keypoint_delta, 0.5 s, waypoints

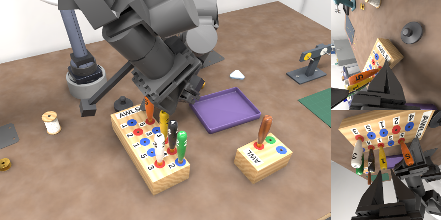R 2 369 402, 49 82 30, -50 -2 86, 25. L -46 450 492, -49 68 -55, 40 73 56, 0. Camera 504, 0 69 73, 100 0 0

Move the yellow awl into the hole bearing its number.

R500524499 L500500500500500500500500500
